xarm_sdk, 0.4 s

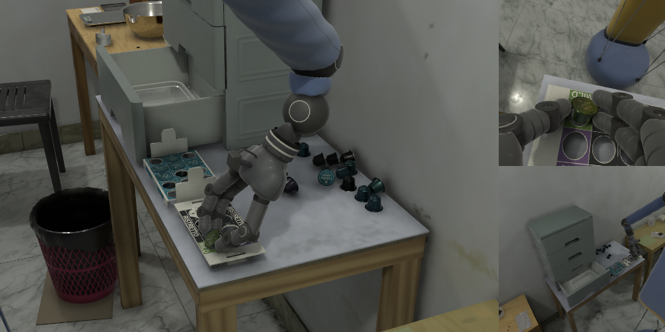R 588 -413 43, -56 12 -82, -4 98 18, 25, tips 0 -24 177, 15 21 177, -15 25 179. Base. Camera 224 -1342 695, 37 81 -46, 91 -42 0
arm.set_servo_cartesian([588.3, -413.4, 43.1, 167.8, -32.9, -170.9])
arm.set_gripper_position(140)
arm.move_thumb(0.0, -24.4, 176.6)
arm.move_index(15.2, 21.3, 177.4)
arm.move_middle(-15.2, 24.9, 178.6)
base.move(0.0, 0.0, 0.0)

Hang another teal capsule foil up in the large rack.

arm.set_servo_cartesian([602.7, -412.6, 55.3, 167.0, -31.2, -169.0])
arm.set_gripper_position(279)
arm.move_thumb(0.0, -36.8, 176.5)
arm.move_index(15.2, 35.3, 178.4)
arm.move_middle(-15.2, 36.2, 178.6)
